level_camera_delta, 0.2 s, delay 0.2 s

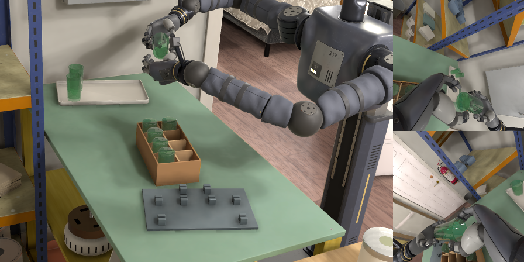R -52 661 1839, 12 28 -95, -97 25 -4, 45, tips 15 15 124, 24 76 126, 6 75 125, -10 43 56, -22 42 51. L -47 667 1745, -5 -6 100, 87 -50 1, 55, tips 15 -11 124, 24 -82 125, 6 -82 125, -10 -40 66, -21 -40 59. Base. Camera 1771, 4 46 89, 100 -9 0

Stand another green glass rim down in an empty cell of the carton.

R500500500500500500485t501521496i499489498m500490497r500500500l500500500 L499499519501499500488t500493500i500507500m500507500r500500500l500500500 B500500500
